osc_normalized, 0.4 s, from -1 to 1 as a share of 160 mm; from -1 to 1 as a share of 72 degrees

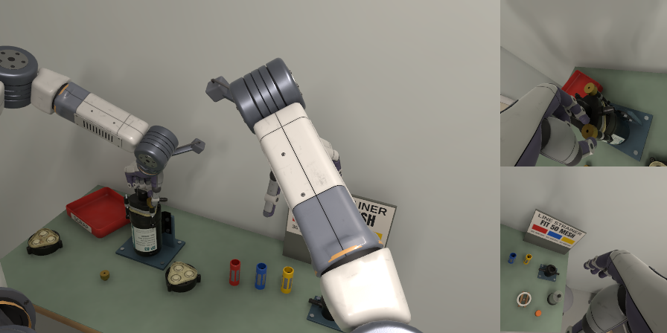R 513 -217 473, 0 0 -100, 100 0 0, 96, tips 15 -12 123, 21 106 124, 4 106 125, -13 107 122, -28 104 102. L 568 228 212, 0 0 -100, -32 -95 0, 11, tips 14 -28 124, 18 -64 125, 7 -45 63, -10 -43 56, -22 -42 51. Camera 13 -544 875, 66 55 -52, 67 -74 6

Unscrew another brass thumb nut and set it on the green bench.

[0.000, 0.000, 0.000, 0.000, 0.000, 0.000, -1.00, 0.000, 0.000, 0.000, 0.000, 0.000, 0.000, 0.000, 0.000, 0.000, 0.000, 0.000, 0.000, 0.000, 0.000, 0.000, 0.002, -0.002, 0.009, 0.004, 0.001, -0.663, 0.74, -0.003, 0.017, 0.001, -0.004, -0.002, 0.001, 0.000, 0.007, 0.019, 0.001, 0.002, 0.011, -0.004, 0.001, 0.008]
